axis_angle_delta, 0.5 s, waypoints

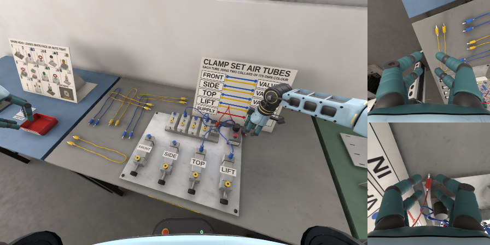R 518 -318 57, 4 8 -100, -91 42 0, 26, tips 19 -21 131, 19 22 131, -19 21 131, -19 -21 131. L 441 547 235, -8 -12 -99, 83 -56 0, 25, tips 19 20 131, 19 -20 131, -19 -20 131, -19 20 131. Base. Head -1 52. Camera 129 0 609, 62 -1 -79, -1 -100 0

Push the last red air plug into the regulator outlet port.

right position: 0.3 0.3 -2.7; rotation: -0.06 -0.14 -0.99 0.5; gripper: 1.8; thumb: 0.0 0.1 0.0; index: 0.0 -0.2 0.0; middle: 0.0 -0.1 0.0; ring: 0.0 0.1 0.0
left position: 0.1 0.0 -0.1; rotation: 0.29 0.20 -0.94 0.8; thumb: 0.0 0.0 0.0; index: 0.0 0.0 0.1; middle: 0.0 0.0 0.1; ring: 0.0 0.0 0.1
base: 0.1 0.0 0.0
